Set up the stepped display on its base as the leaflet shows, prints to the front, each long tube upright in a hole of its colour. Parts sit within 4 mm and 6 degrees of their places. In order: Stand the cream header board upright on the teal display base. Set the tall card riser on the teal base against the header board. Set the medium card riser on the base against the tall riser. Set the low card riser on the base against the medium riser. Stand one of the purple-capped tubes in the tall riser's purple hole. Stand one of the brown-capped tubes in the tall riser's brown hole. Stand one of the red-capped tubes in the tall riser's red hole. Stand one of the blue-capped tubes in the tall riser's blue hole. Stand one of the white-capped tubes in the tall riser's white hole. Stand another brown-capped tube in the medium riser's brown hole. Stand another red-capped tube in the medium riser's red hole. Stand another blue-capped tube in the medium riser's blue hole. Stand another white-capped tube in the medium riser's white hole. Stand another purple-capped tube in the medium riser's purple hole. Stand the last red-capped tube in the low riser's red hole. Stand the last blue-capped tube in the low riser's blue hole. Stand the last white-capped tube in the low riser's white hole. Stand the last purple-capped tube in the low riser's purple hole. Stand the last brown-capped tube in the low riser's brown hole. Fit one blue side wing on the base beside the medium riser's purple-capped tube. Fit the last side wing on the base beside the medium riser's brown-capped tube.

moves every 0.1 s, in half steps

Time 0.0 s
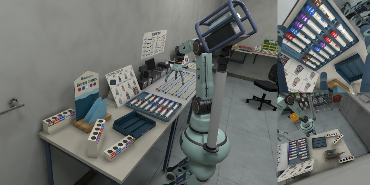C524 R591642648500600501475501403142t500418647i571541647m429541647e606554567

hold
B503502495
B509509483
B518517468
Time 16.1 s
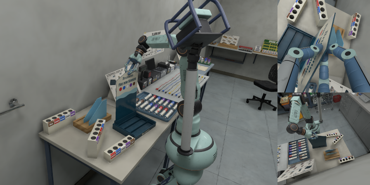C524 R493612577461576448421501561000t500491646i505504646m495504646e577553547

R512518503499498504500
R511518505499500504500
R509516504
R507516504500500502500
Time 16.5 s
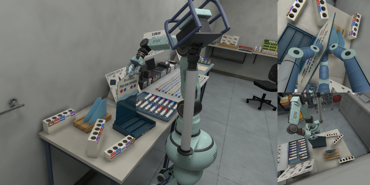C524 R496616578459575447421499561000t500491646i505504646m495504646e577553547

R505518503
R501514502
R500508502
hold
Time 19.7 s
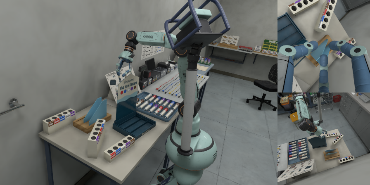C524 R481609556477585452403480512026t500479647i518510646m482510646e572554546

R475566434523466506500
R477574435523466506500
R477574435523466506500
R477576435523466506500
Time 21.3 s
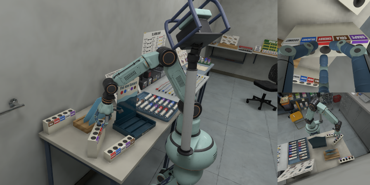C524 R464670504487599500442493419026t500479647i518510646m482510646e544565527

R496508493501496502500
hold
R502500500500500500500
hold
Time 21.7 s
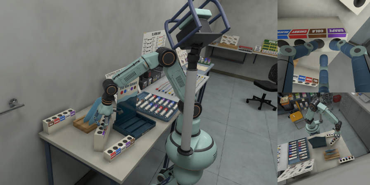C524 R464671503486599501443493418026t500479647i518510646m482510646e544565526

hold
R511500507
R522500511
R527500515
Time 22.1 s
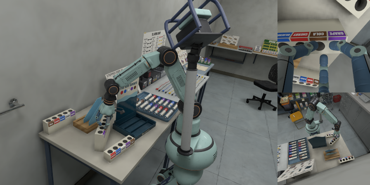C524 R467671505486599501443492418026t500479647i518510646m482510646e545564527

R523500514
R515500508
hold
R500500500
hold
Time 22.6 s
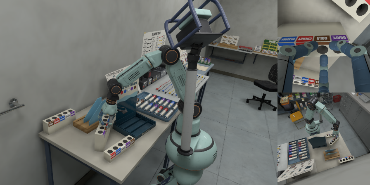C524 R469671507486599501443492418026t500479647i518510646m482510646e548563528

hold
R500504502
R500508502
R499516504
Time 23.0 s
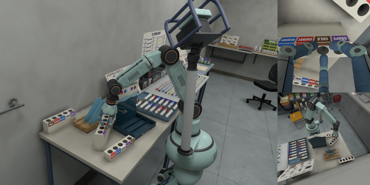C524 R469672507486599501443493418026t500479647i518510646m482510646e547563528

R501524506
R501528504
R500528502
R500524500
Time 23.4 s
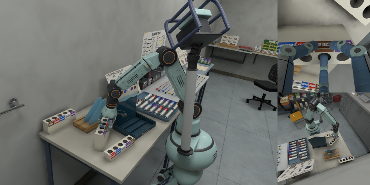C524 R469678508486599501443493418026t500479647i518510646m482510646e545565528

R500520500
R500514500
R500508500
R500504500
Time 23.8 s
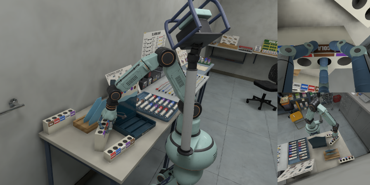C524 R469681508486599501443493418026t500479647i518510646m482510646e543566527

hold
hold
Rm507496501
hold
Rm508495500
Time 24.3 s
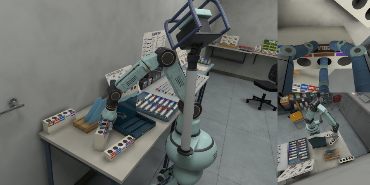C524 R469681508486599501443493418022t500479647i518510646m487508648e543566527

Rm510494498
Rm510494497
Rm511493496
hold
hold
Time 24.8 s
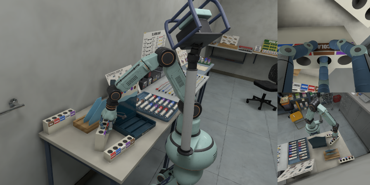C524 R469681508486599501443492418021t500478647i520509647m490506648e543566527

Ri497502500
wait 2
R500494500
R502482500
R505464503500502500500
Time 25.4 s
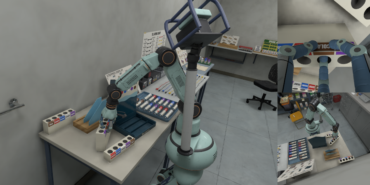C524 R469678508486599501443493418021t500478647i520509647m490506649e544565528

R511452507500506500500
R529448517500512502500
R548450530500520502500
R565454545500528502500
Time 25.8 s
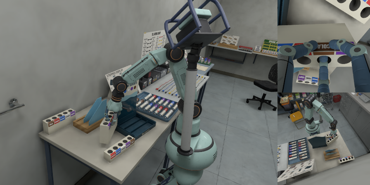C524 R477667513485599502433491426021t500478647i520509647m490506649e555559531

R574462551501532502500
R573468555501532502500
R572472560500532502500i495502499m508493495
R567482572500530500500i491501498m500488498
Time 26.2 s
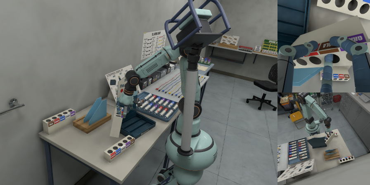C524 R493660525483598505418488443027t500479647i526505647m497516648e573552536

R561490579500528498500i491503499m496485499
R554500583502526499500i495507501m495483499
R547508585502524499500i501511503m498484498
R542514582502518499500i498503500m508497496
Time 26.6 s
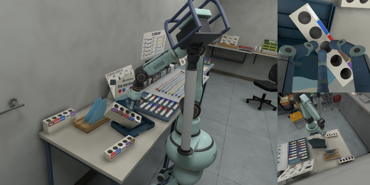C524 R504661544484598507410488458019t500479647i520511648m492501647e585550538

R536520581502514499500
R528522573500512498500
R523522567500510498500
R517518556502508499500
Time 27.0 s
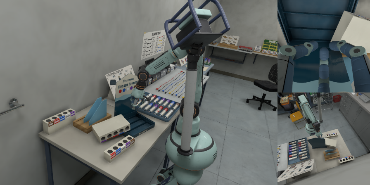C524 R510665559486599508407489466013t500479647i517511647m500501644e586550538

R514516546502506499500
R509514533
R503512523502502499500
R499508514
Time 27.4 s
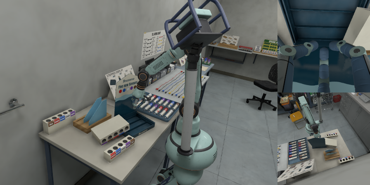C524 R512668566487599510406490468012t500479647i517511647m500501644e583551539

R496506509
R495504505
R495504503
hold
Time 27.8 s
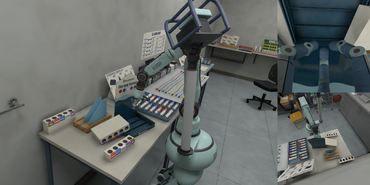C524 R511669567487599510406491468012t500479647i517511647m500501644e581551540

R500500502
hold
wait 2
R493502486505494497500t500492500i508503500m476513503
R483506467513486491500t500486500i513506500m471516503
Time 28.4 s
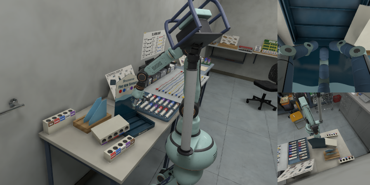C524 R510669566487599511406492466016t500477647i518511647m497503645e581551540

R471512440523474483500i512506500m473515502
R460516418533464475500
R455518407540458472500
R452518402541456473500
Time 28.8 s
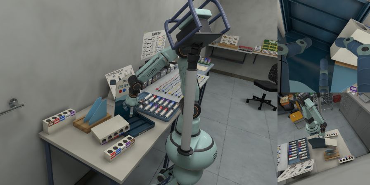C524 R503672550498595533418517445053t500465647i530517647m471517647e567554537

R452520400541456473500
R452524400541454475500
R452530408539454485500
R453536421534454496500
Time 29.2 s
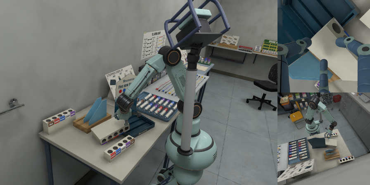C524 R493677529497580560445549432054t500465647i530517647m470518647e547564521

R455542438529452509500
R462542454520456519500
R473532469512468517500
R484522482507480512500
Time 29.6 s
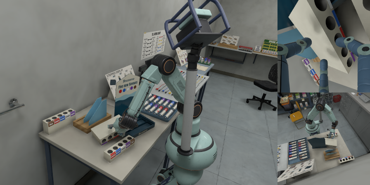C524 R484685518470566568462557428054t500465647i530517647m470518647e540572508

R491512494502490507500
R498504500
hold
hold
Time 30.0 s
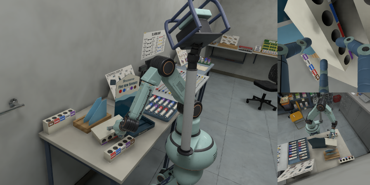C524 R482686517465564568463557427054t500465647i530517647m470518647e539573506

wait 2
R500502502
R499504506
R496508509
R495512511
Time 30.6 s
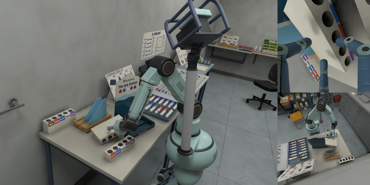C524 R482687518465565568463557427054t500465647i530517647m470518647e538574507

R493514513
R493514513
R492512515
R490510516
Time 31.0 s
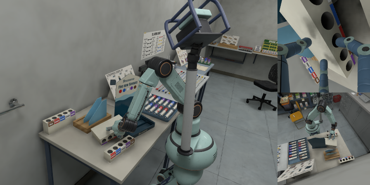C524 R480690521465565568463557427054t500465647i530517647m470518647e536575507

R488506516
R488502516
R491496512503498503500
R493490504507496506500
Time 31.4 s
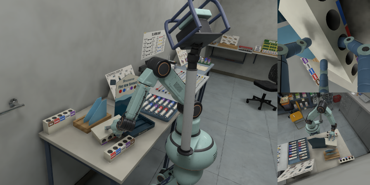C524 R478690524464564568463557427054t500465647i530517647m470518647e535576509

R496486499512496509500
R497482497516496510500
R499484496514496510500
R499488496512496509500
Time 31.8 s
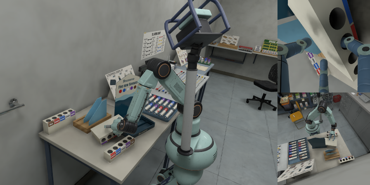C524 R477687524458554573461561432054t500465647i530518647m470518647e535577506

R499494498507498506500
R500498500
Ri500500499
hold
Rt500506500i494497500m506497500
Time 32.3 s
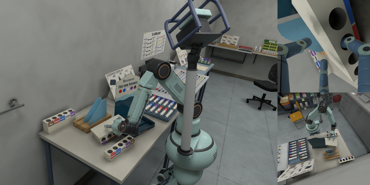C524 R477686524456551574460562433054t500465647i531518646m470518647e534578505

R500500500502500500500t500512500i490494500m511494500
R502502499503500503500t500512500i490494500m511493500
R505502497507498506500t500503499i496498499m504497499
R505502495512496509500t500509496i487492494m513492494
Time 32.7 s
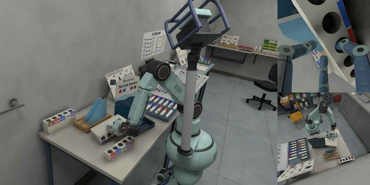C524 R477686523454547575459564435033t500476646i522513646m480512646e534579504

R506504493514496510500t500516492i478487488m521488487
R504504493514496510500t500521489i474484483m526485483
R505504495514496512500t500514492i480489487m519490487
R505504497514496512500t500507498i484490491m510500497
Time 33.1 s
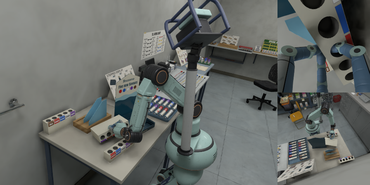C524 R478686522448534578455567441007t500488640i513508642m493498638e531584499

R505504497512496509500t500500502i492494497m501509504
R503502497509496506500
R500500498505498503500t500499501i494493497m500510504
R500500500t500497501i496494497m498509503
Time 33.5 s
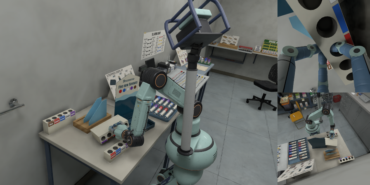C524 R479687522445528579453568444011t500487643i515509644m491503642e530587496

Rt500496502i498496499m496509503
Rt500495502i500497499m496508502
Ri492497501m497505502
Rt500497501
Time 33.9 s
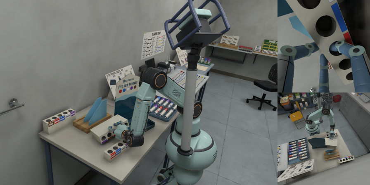C524 R479687522445528579453568444019t500482645i514508646m485509645e530588495

Rm500501500
Rm503500499
Rt500501500i495497499m505500498
hold
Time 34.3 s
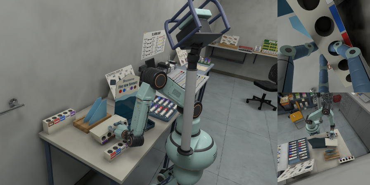C524 R479687522445528579453568444019t500481645i513508648m484509645e530588495

Ri495497498m505500498
hold
hold
hold
hold
